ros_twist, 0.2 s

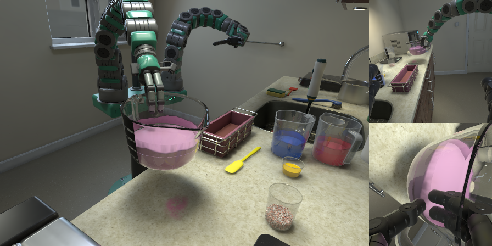R 806 -470 332, 62 -25 -74, 69 -27 67, 4, tips 0 -13 145, 12 8 146, -12 8 146. L 477 243 450, 33 -94 -7, -94 -32 -15, 126, tips 0 75 145, 12 -74 147, -12 -74 147. Camera 1279 -813 548, -66 63 -40, 67 74 5

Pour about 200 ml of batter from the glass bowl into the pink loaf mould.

right_twist: {linear: {x: -0.030, y: 0.024, z: 0.014}, angular: {x: -0.03, y: -0.06, z: 0.12}}
right_gripper: {position: 0.000}
right_thumb: {thumb_x: 0.000, thumb_y: 0.000, thumb_z: 0.000}
right_index: {index_x: 0.000, index_y: 0.000, index_z: 0.000}
right_middle: {middle_x: 0.000, middle_y: 0.000, middle_z: 0.000}
left_twist: {linear: {x: 0.000, y: 0.000, z: 0.000}, angular: {x: 0.00, y: 0.00, z: 0.00}}
left_gripper: {position: 0.126}
left_thumb: {thumb_x: 0.000, thumb_y: 0.000, thumb_z: 0.000}
left_index: {index_x: 0.000, index_y: 0.000, index_z: 0.000}
left_middle: {middle_x: 0.000, middle_y: 0.000, middle_z: 0.000}
